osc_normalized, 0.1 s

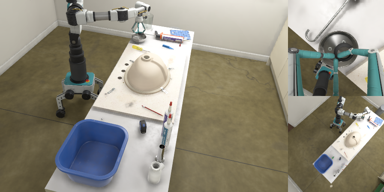R 603 139 53, 1 0 -100, 1 -100 0, 9, tips 0 -11 166, 10 5 167, -9 5 167. Base. Camera 467 -2176 1228, 8 76 -65, 100 -5 7

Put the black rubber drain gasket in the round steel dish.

[-0.001, -0.001, -0.038, 0.000, 0.000, 0.000, 1.00, 0.000, 0.000, 0.000, 0.000, 0.000, 0.000, 0.000, 0.000, 0.000, 0.000, 0.000, 0.000]
